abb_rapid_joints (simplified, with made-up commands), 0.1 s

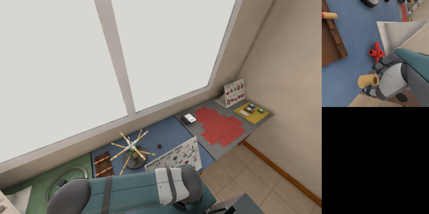R joints -73 64 99 55 139, 148 334 74, -42 -2 -91, 26 -96 -11, 22, tips 15 27 124, 24 65 125, 6 63 126. Torso joints 768. Base. Camera 12 134 966, 65 -35 -67, -48 -88 0
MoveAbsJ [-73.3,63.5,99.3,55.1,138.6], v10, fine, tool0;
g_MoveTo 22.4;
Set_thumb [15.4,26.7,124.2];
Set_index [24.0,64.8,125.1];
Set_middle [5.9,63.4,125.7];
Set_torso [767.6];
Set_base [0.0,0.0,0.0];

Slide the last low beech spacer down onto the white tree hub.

MoveAbsJ [-64.2,53.0,112.0,44.1,118.9], v600, fine, tool0;
g_MoveTo 7.2;
Set_thumb [16.4,41.2,120.7];
Set_index [23.0,58.6,123.3];
Set_middle [5.8,54.5,121.7];
Set_base [-0.1,0.0,0.0];
